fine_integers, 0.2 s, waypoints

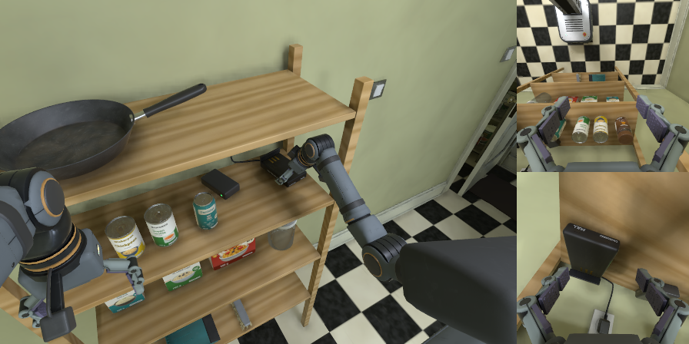R 742 -228 65, 59 3 -80, -38 89 -24, 106. L 402 338 272, 0 0 -100, 0 100 0, 106. Camera 115 210 709, 67 -35 -65, -46 -89 -1
74189,-22849,6488,-5880,24413,-1511,10594,40244,33794,27168,-3,-31409,-9,10600

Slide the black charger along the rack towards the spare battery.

77310,-23800,5638,-3415,25013,-420,10597,40245,33718,27168,-2,-31407,-12,10600
